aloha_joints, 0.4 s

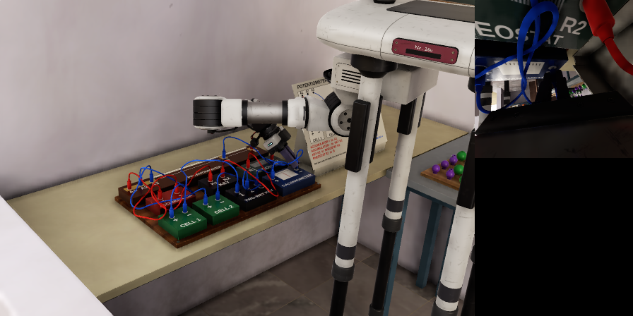R joints -42 90 109 120 54 72 -84, 478 -166 870, -66 -22 -72, 31 -95 0, 11. Torso joints 672. Base. Camera -393 1315 1676, 54 -72 -42, -79 -61 3
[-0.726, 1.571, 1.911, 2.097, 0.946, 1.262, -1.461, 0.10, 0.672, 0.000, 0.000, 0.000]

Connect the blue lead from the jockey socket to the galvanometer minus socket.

[-0.723, 1.561, 1.931, 2.089, 0.971, 1.248, -1.456, 0.00, 0.671, 0.000, 0.000, 0.000]
